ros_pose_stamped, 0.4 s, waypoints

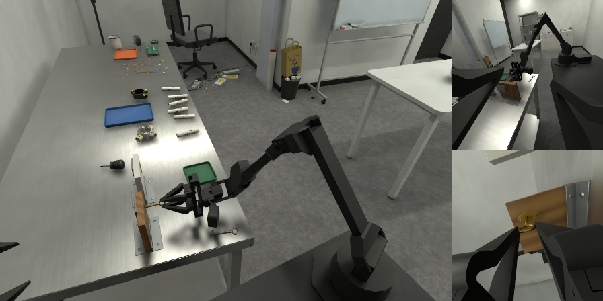R 453 -119 893, 16 99 -2, -1 -2 -100, 23. L 262 159 1080, 20 -98 -10, -91 -14 -39, 66. Camera -98 -35 1504, 70 -35 -62, -45 -90 1
right_pose: {position: {x: 0.4528, y: -0.1190, z: 0.8933}, orientation: {x: -0.712, y: 0.061, z: -0.054, w: 0.697}}
right_gripper: {position: 0.0229}
left_pose: {position: {x: 0.2620, y: 0.1591, z: 1.0800}, orientation: {x: 0.468, y: -0.574, z: 0.594, w: 0.314}}
left_gripper: {position: 0.0660}

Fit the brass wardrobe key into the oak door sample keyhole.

right_pose: {position: {x: 0.4531, y: -0.1169, z: 0.8932}, orientation: {x: -0.716, y: 0.062, z: -0.056, w: 0.693}}
right_gripper: {position: 0.0129}
left_pose: {position: {x: 0.2622, y: 0.1591, z: 1.0803}, orientation: {x: 0.468, y: -0.574, z: 0.594, w: 0.313}}
